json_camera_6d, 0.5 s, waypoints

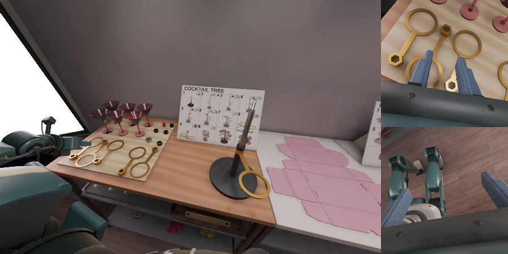R 305 172 86, 0 82 57, 90 24 -35, 110. L -480 76 567, -4 14 99, 100 -3 4, 36. Base. Head 25 34. Camera 496, 0 -83 -56
{"right": {"position": [0.305, 0.172, 0.086], "rotation": [0.425, -0.512, 0.747, 0.905, 0.241, -0.351], "gripper": 0.110}, "left": {"position": [-0.480, 0.076, 0.567], "rotation": [-0.037, -0.990, 0.134, 0.999, -0.031, 0.044], "gripper": 0.036}, "base": [0.000, 0.000, 0.000], "head": [0.440, 0.600]}

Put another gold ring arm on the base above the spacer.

{"right": {"position": [0.305, 0.172, 0.086], "rotation": [0.426, -0.511, 0.747, 0.905, 0.241, -0.351], "gripper": 0.110}, "left": {"position": [-0.572, 0.101, 0.580], "rotation": [-0.202, -0.974, 0.101, 0.953, -0.172, 0.249], "gripper": 0.036}, "base": [0.000, 0.000, 0.000], "head": [0.440, 0.600]}
